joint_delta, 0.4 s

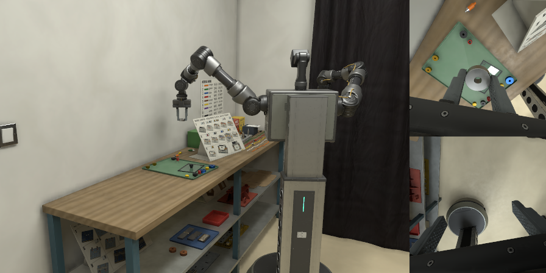R joints 124 28 -123 90 -74 29 148, 568 -275 256, 0 0 -100, 0 -100 0, 110. L joints 5 136 -40 102 -49 38 -81, 267 678 286, 0 0 -100, 3 -100 0, 39. Torso joints 761. Base. Camera -1830 400 612, 98 6 -20, 6 -100 0

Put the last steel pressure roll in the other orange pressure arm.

R500500500500500500500500 L490512518467478534549490 B500500500
